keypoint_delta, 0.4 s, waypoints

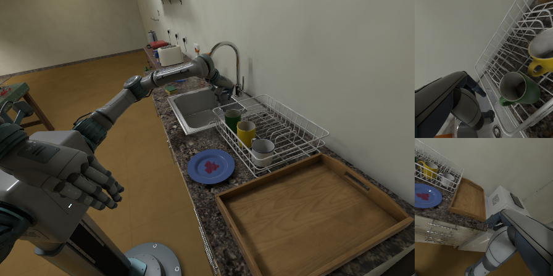R -256 279 228, 0 100 1, 100 0 -7, 93, tips 15 -10 122, 21 103 119, 4 105 123, -13 105 119, -28 102 98. L 38 417 844, -11 95 28, -94 -1 -34, 16, tips 15 -23 122, 15 -72 123, 6 -36 87, -9 -31 78, -18 -32 70. Camera 593, -7 61 79, 99 11 0

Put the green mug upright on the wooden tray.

R500500500 L516507507505500505497499502t500500500i500500500m500500500r500500499l501500500
